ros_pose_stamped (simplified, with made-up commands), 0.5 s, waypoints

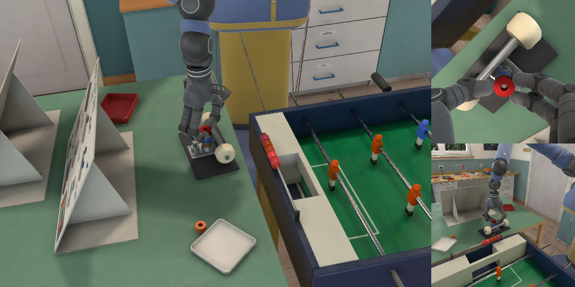R 747 -177 832, 0 1 -100, 85 -53 0, 25, tips 0 -25 158, 15 23 160, -15 21 160. Base. Camera 1699 -81 1576, -77 -6 -64, -2 100 -6
pose: {position: {x: 0.7466, y: -0.1772, z: 0.8319}, orientation: {x: -0.876, y: -0.483, z: -0.004, w: 0.003}}
gripper: {position: 0.0249}
thumb: {thumb_x: 0.0000, thumb_y: -0.0253, thumb_z: 0.1584}
index: {index_x: 0.0152, index_y: 0.0229, index_z: 0.1603}
middle: {middle_x: -0.0152, middle_y: 0.0212, middle_z: 0.1600}
base: {forward: 0.0000, left: 0.0000, turn_left: 0.000}

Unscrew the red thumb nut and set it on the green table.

pose: {position: {x: 0.7477, y: -0.1772, z: 0.8316}, orientation: {x: -0.971, y: -0.241, z: -0.004, w: 0.002}}
gripper: {position: 0.0319}
thumb: {thumb_x: 0.0000, thumb_y: -0.0285, thumb_z: 0.1585}
index: {index_x: 0.0152, index_y: 0.0261, index_z: 0.1603}
middle: {middle_x: -0.0152, middle_y: 0.0265, middle_z: 0.1600}
base: {forward: 0.0001, left: 0.0002, turn_left: 0.000}
